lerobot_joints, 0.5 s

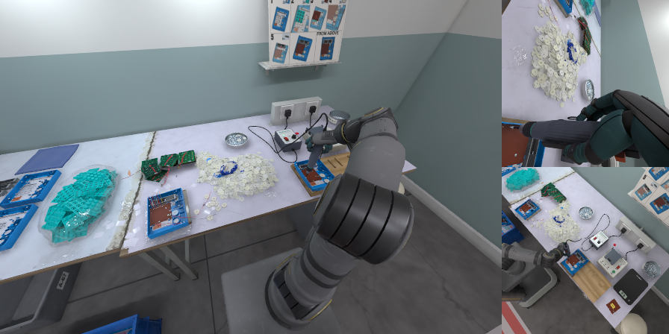R joints 76 0 24 101 47 69 -124, 400 -234 188, 36 -28 -89, 64 77 2, 32, tips 13 14 105, 21 58 105, 6 58 105. Torso joints 339. Base. Head -17 45. Camera 17 134 573, 68 -21 -71, -29 -96 0
{"j1.pos": 76.2, "j2.pos": -0.4, "j3.pos": 24.3, "j4.pos": 100.8, "j5.pos": 46.5, "j6.pos": 69.4, "j7.pos": -123.9, "grip.pos": 39, "thumb_x.pos": 13.1, "thumb_y.pos": 13.9, "thumb_z.pos": 105.2, "index_x.pos": 20.6, "index_y.pos": 58.1, "index_z.pos": 105.3, "middle_x.pos": 6.0, "middle_y.pos": 58.2, "middle_z.pos": 105.3, "t1.pos": 338.5, "forward.pos": 0.0, "left.pos": 0.0, "turn_left.pos": 0.0, "pan.pos": -17.1, "tilt.pos": 45.1}

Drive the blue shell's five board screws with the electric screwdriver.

{"j1.pos": 76.3, "j2.pos": -0.4, "j3.pos": 24.2, "j4.pos": 100.6, "j5.pos": 46.5, "j6.pos": 69.6, "j7.pos": -124.0, "grip.pos": 20, "thumb_x.pos": 13.1, "thumb_y.pos": 29.1, "thumb_z.pos": 102.8, "index_x.pos": 19.1, "index_y.pos": 50.3, "index_z.pos": 103.4, "middle_x.pos": 5.8, "middle_y.pos": 50.8, "middle_z.pos": 102.8, "t1.pos": 338.6, "forward.pos": 0.0, "left.pos": 0.0, "turn_left.pos": 0.0, "pan.pos": -17.1, "tilt.pos": 45.1}
